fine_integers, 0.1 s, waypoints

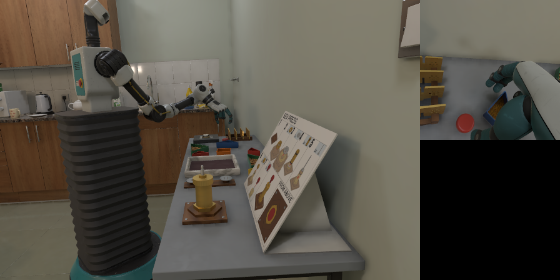R 606 -270 139, 23 1 -97, 30 -95 6, 69, tips 15 5 125, 24 89 125, 7 88 125, -10 40 66, -21 39 60. Base. Camera -516 -1489 383, 62 75 -21, 76 -65 -5
60591,-27027,13873,30566,4779,3608,6860,1501,505,12452,2413,8895,12538,656,8835,12541,-956,4001,6598,-2104,3878,5971,0,0,0

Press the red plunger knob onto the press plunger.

61348,-26851,10326,30429,7668,1326,6951,1415,354,12474,2413,8924,12525,653,8833,12537,-961,3993,6599,-2081,3875,5968,14,73,8
